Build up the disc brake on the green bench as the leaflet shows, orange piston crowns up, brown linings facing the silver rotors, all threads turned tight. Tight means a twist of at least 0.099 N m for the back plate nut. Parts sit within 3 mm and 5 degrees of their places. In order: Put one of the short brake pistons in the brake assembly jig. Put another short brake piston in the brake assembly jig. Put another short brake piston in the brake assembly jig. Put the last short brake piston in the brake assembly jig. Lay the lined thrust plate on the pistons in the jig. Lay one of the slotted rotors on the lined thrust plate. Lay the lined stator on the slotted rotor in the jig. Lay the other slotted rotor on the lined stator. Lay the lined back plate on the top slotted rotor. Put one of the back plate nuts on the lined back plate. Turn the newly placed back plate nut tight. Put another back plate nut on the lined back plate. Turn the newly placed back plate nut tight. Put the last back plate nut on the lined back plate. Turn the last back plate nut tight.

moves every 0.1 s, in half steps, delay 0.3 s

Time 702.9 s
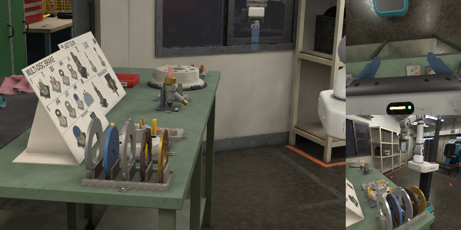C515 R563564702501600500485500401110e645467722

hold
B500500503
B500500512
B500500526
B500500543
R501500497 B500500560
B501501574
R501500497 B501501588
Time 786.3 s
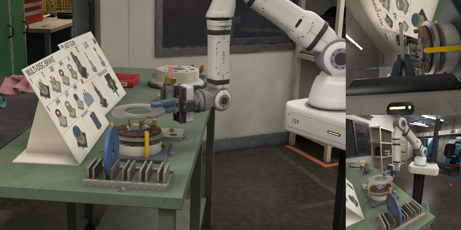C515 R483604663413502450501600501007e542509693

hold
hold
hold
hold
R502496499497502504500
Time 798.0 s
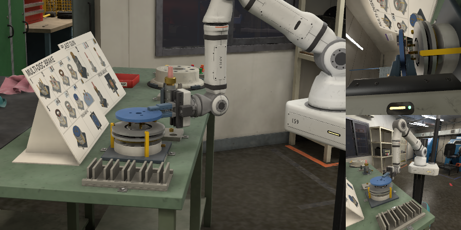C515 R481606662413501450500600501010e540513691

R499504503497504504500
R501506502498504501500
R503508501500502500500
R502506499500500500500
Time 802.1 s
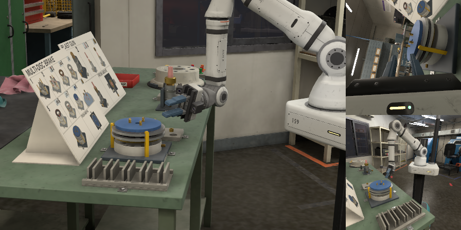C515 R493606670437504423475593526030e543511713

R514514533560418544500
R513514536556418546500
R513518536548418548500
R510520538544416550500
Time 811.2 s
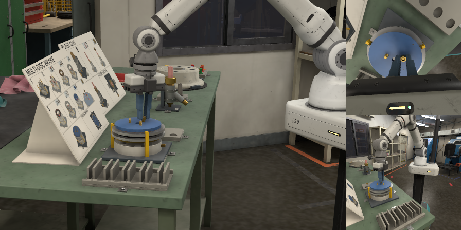C515 R477611660497600499590503543012e553498678

R500504500496628500500
R502504499496628500500
R502504499495626498500
R502504499495626498500
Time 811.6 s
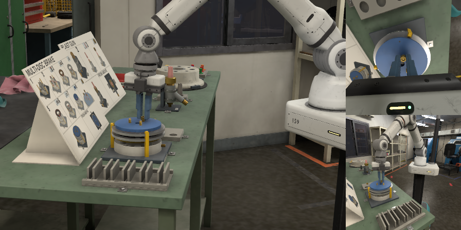C515 R477611660497600499591502458012e553498678

R502504499495628498500
R502504499495628498500
R502504499495626498500
R502504499495626498500
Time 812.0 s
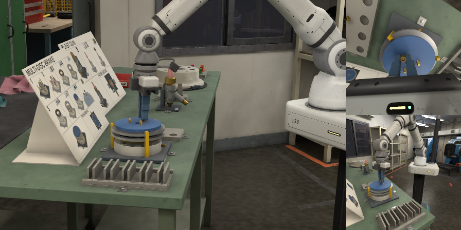C515 R477611660497600499525500403012e553498678

R500504500493628499500
R500502500493628499500
R500502500493628499500
R500502500495626498500
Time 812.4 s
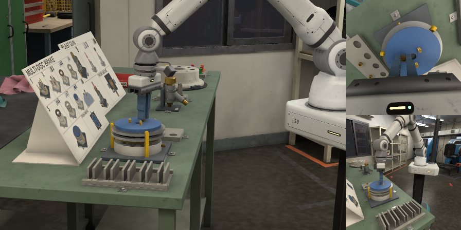C515 R477611660497600500441498419012e553498677

R500502500496626500500
R500502500496626500500
R500502500496626500500
R500502500495622498500
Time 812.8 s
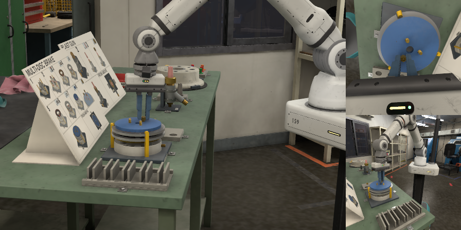C515 R477611660497600499400497495012e553498678

R500502500496608500510
R500502500497570499508
hold
hold
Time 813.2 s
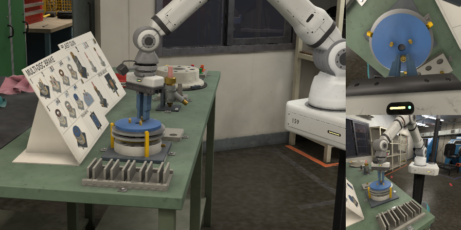C515 R477611660497600499432499573012e553498678

hold
hold
R500500500501452502500
R500500500503402501500
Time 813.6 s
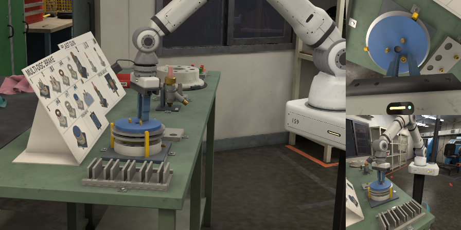C515 R477612660498600499457500590020e552498678

R500498500505376502500
R500498500505376502500
R502500499504376500500
R502500499504374500500
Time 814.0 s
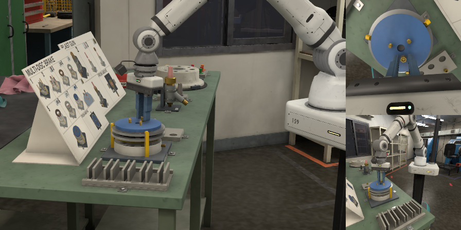C515 R477612660497600499423499564020e552498678

R500500500503374501500
R500500500503374501500
R501500502505376502500
R501500502505376502500
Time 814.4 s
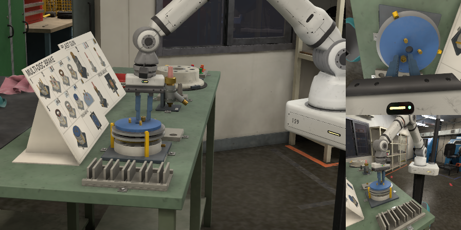C515 R477612660497600499402497481020e552498677

R502498499504376500500
R500498500504374500500
R500500500505374502500
R501500502504374503500
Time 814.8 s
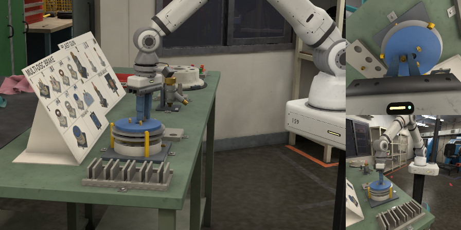C515 R477612660497600499451498413020e553498678

R501500502504376500500
R501500502504376500500
R500500500505376502500
R500500500504374503500
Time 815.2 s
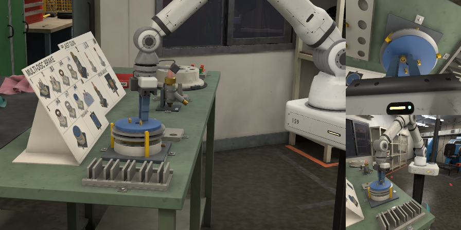C515 R477611660497600499537500407020e553498678

R500498500505374502500
R500500500504376500500
R500500500504376500500
R500500500504376500500
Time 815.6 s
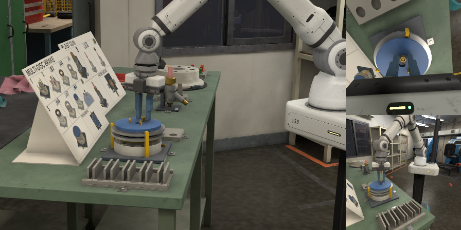C515 R477612661497600499595502469020e553498678

R498498501504380503500
R500500500504392503480
R500500500503432501500
hold
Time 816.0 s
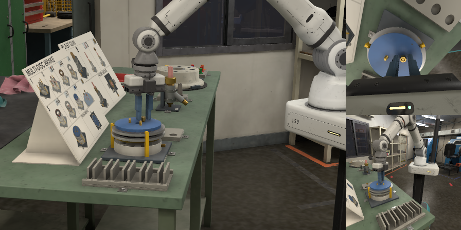C515 R477612661498600499585502553020e552498678

R500498500500496500500
hold
hold
hold
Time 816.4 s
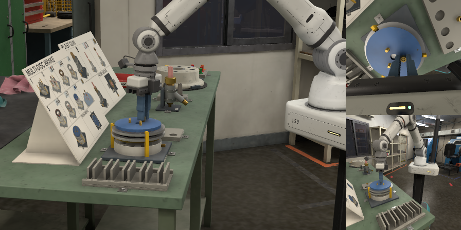C515 R477612660498600499557502582012e552498678

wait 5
R500498500498550501500
R501498502496598500500
R501498502496622500500
R501498502495624498500
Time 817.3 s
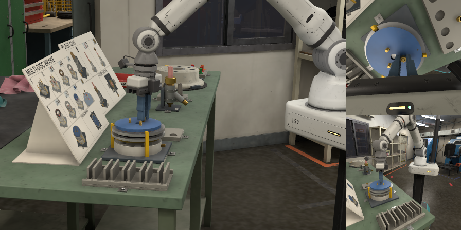C515 R477612660498600499558502581012e552498678

R501498502496626500500
R501498502496626500500
R500498500496624500500
R500498500496624500500
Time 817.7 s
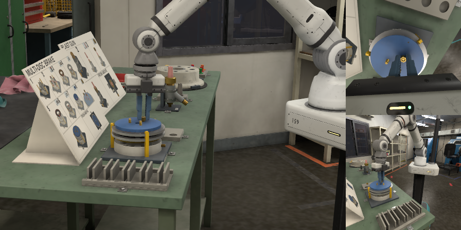C515 R477612661498600499600502509012e552498678

R500498500496626500500
R500498500496626500500
R500498500494626501500
R500498500494624501500
